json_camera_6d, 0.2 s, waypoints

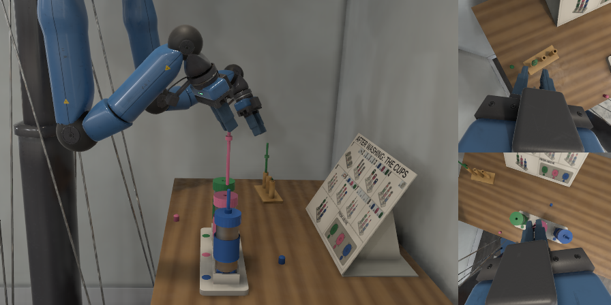R 0 -67 1115, 42 76 50, 53 24 -81, 7. L 108 -77 1672, 42 91 -3, -53 21 -82, 28. Base. Camera 586, 3 -96 -27
{"right": {"position": [0.000, -0.067, 1.115], "rotation": [0.733, -0.609, 0.303, 0.535, 0.241, -0.810], "gripper": 0.007}, "left": {"position": [0.108, -0.077, 1.672], "rotation": [0.738, -0.363, -0.569, -0.528, 0.213, -0.822], "gripper": 0.028}, "base": [0.000, 0.000, 0.000]}

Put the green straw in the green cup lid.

{"right": {"position": [-0.005, -0.056, 1.109], "rotation": [0.744, -0.599, 0.296, 0.520, 0.242, -0.819], "gripper": 0.000}, "left": {"position": [0.108, -0.077, 1.672], "rotation": [0.738, -0.362, -0.569, -0.528, 0.214, -0.822], "gripper": 0.028}, "base": [0.000, 0.000, 0.000]}
